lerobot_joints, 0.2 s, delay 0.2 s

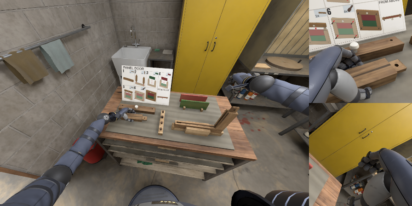R joints 98 82 -104 104 33 -46 50, 591 -518 297, 33 -35 -88, 92 -8 38, 68, tips 15 5 124, 21 88 125, 4 88 125, -13 89 122, -27 89 109. L joints 27 25 -32 72 73 -38 -7, 618 115 34, 2 -58 -81, -95 24 -19, 43, tips 16 -17 124, 21 -77 125, 4 -73 125, -13 -74 122, -27 -89 109. Torso joints 845. Base. Head -5 46. Camera 131 -7 677, 69 -6 -72, -9 -100 0
{"right_j1.pos": 98.1, "right_j2.pos": 82.4, "right_j3.pos": -104.4, "right_j4.pos": 103.9, "right_j5.pos": 33.1, "right_j6.pos": -46.2, "right_j7.pos": 50.5, "right_grip.pos": 71, "right_thumb_x.pos": 14.7, "right_thumb_y.pos": 4.9, "right_thumb_z.pos": 124.1, "right_index_x.pos": 21.1, "right_index_y.pos": 88.3, "right_index_z.pos": 125.4, "right_middle_x.pos": 3.8, "right_middle_y.pos": 88.4, "right_middle_z.pos": 125.3, "right_ring_x.pos": -12.6, "right_ring_y.pos": 89.0, "right_ring_z.pos": 121.7, "right_little_x.pos": -27.2, "right_little_y.pos": 88.8, "right_little_z.pos": 109.3, "left_j1.pos": 27.0, "left_j2.pos": 24.8, "left_j3.pos": -31.5, "left_j4.pos": 72.0, "left_j5.pos": 72.6, "left_j6.pos": -38.0, "left_j7.pos": -6.9, "left_grip.pos": 45, "left_thumb_x.pos": 15.6, "left_thumb_y.pos": -16.9, "left_thumb_z.pos": 124.2, "left_index_x.pos": 20.7, "left_index_y.pos": -77.4, "left_index_z.pos": 125.1, "left_middle_x.pos": 3.8, "left_middle_y.pos": -73.0, "left_middle_z.pos": 124.8, "left_ring_x.pos": -12.6, "left_ring_y.pos": -74.0, "left_ring_z.pos": 121.9, "left_little_x.pos": -27.1, "left_little_y.pos": -88.8, "left_little_z.pos": 109.2, "t1.pos": 844.6, "forward.pos": 0.0, "left.pos": 0.0, "turn_left.pos": 0.0, "pan.pos": -4.9, "tilt.pos": 46.0}

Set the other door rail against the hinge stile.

{"right_j1.pos": 98.1, "right_j2.pos": 82.6, "right_j3.pos": -104.4, "right_j4.pos": 104.1, "right_j5.pos": 33.0, "right_j6.pos": -46.2, "right_j7.pos": 50.6, "right_grip.pos": 72, "right_thumb_x.pos": 14.7, "right_thumb_y.pos": 4.8, "right_thumb_z.pos": 124.1, "right_index_x.pos": 21.2, "right_index_y.pos": 88.2, "right_index_z.pos": 125.4, "right_middle_x.pos": 3.9, "right_middle_y.pos": 88.8, "right_middle_z.pos": 125.2, "right_ring_x.pos": -12.6, "right_ring_y.pos": 89.2, "right_ring_z.pos": 121.7, "right_little_x.pos": -27.7, "right_little_y.pos": 90.9, "right_little_z.pos": 109.2, "left_j1.pos": 27.9, "left_j2.pos": 27.2, "left_j3.pos": -32.1, "left_j4.pos": 80.3, "left_j5.pos": 66.9, "left_j6.pos": -41.1, "left_j7.pos": 1.1, "left_grip.pos": 29, "left_thumb_x.pos": 18.9, "left_thumb_y.pos": -57.8, "left_thumb_z.pos": 109.8, "left_index_x.pos": 20.0, "left_index_y.pos": -52.2, "left_index_z.pos": 119.0, "left_middle_x.pos": 4.2, "left_middle_y.pos": -61.9, "left_middle_z.pos": 121.7, "left_ring_x.pos": -12.5, "left_ring_y.pos": -66.9, "left_ring_z.pos": 119.9, "left_little_x.pos": -27.1, "left_little_y.pos": -87.0, "left_little_z.pos": 110.1, "t1.pos": 844.7, "forward.pos": -0.1, "left.pos": 0.0, "turn_left.pos": 0.0, "pan.pos": -4.9, "tilt.pos": 46.0}
